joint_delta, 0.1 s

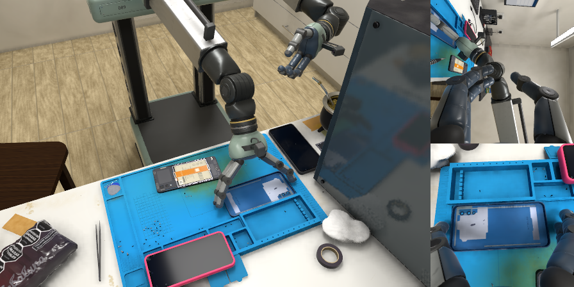R joints -10 76 246 -11 -41 106, 830 -70 13, 59 -3 -81, -1 -100 3, 126, tips 0 -96 131, 12 95 133, -12 93 134. L joints 14 74 104 94 -75 74, 662 79 232, 50 -87 0, 1 0 100, 28, tips 0 23 145, 12 -22 147, -12 -22 147. Torso joints 624. Camera 1240 -338 660, -65 26 -71, 38 93 0

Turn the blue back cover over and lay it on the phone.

R513499497511503482500t500500500i500499501m500501500 L500500500500500500501t500500500i500499500m500500500
